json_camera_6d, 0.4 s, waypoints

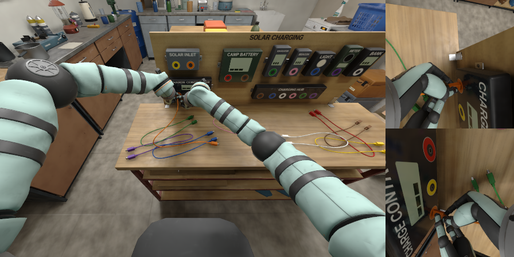R -71 -152 659, -70 -45 55, 17 64 75, 0, tips 11 33 104, 14 47 106, 5 37 58. L -78 -166 667, 54 -33 78, 50 -62 -60, 0, tips 14 -33 103, 13 -51 105, 6 -38 52. Base. Head 0 42. Camera 502, 0 -65 -76
{"right": {"position": [-0.071, -0.152, 0.659], "rotation": [0.691, -0.620, 0.371, 0.175, 0.642, 0.747], "gripper": 0.000, "thumb": [0.011, 0.033, 0.104], "index": [0.014, 0.047, 0.106], "middle": [0.005, 0.037, 0.058]}, "left": {"position": [-0.078, -0.166, 0.667], "rotation": [-0.681, -0.713, 0.168, 0.500, -0.620, -0.604], "gripper": 0.000, "thumb": [0.014, -0.033, 0.103], "index": [0.013, -0.051, 0.105], "middle": [0.006, -0.038, 0.052]}, "base": [0.000, 0.000, 0.000], "head": [0.001, 0.741]}

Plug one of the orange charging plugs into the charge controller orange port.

{"right": {"position": [-0.072, -0.156, 0.661], "rotation": [0.695, -0.620, 0.365, 0.174, 0.637, 0.751], "gripper": 0.000, "thumb": [0.014, 0.046, 0.099], "index": [0.016, 0.030, 0.099], "middle": [0.005, 0.037, 0.056]}, "left": {"position": [-0.079, -0.167, 0.668], "rotation": [-0.681, -0.711, 0.175, 0.499, -0.626, -0.599], "gripper": 0.000, "thumb": [0.015, -0.043, 0.099], "index": [0.015, -0.037, 0.100], "middle": [0.006, -0.038, 0.052]}, "base": [0.000, 0.000, 0.000], "head": [0.000, 0.741]}
